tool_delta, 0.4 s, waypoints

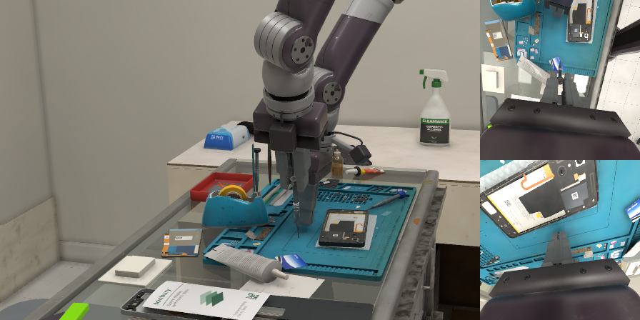R 95 458 1298, -13 99 1, -38 -4 -92, 2. L 68 337 1121, 6 94 34, 93 7 -35, 14. Base. Camera 486, -1 26 96, 100 3 0

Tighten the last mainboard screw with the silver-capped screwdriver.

R493486496485513561503 L500500500500500500486 B500500500
